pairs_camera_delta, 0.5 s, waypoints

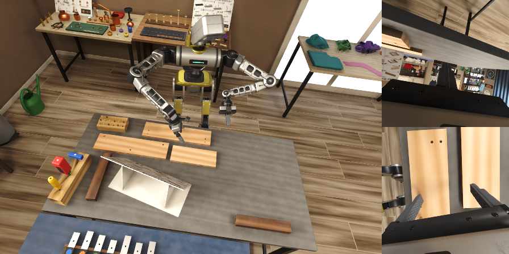R -53 45 1348, 33 63 70, 4 73 -68, 110. L 253 -20 1447, 4 99 -14, 99 -3 11, 0. Base. Camera 1921, 8 -62 -78

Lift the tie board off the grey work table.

R: position x=-20 y=+79 z=-55 rotation rx=+2.4 ry=+20.6 rz=-6.3 | L: position x=-1 y=+0 z=+0 | base forward=+0 left=+0 turn_left=+0.0
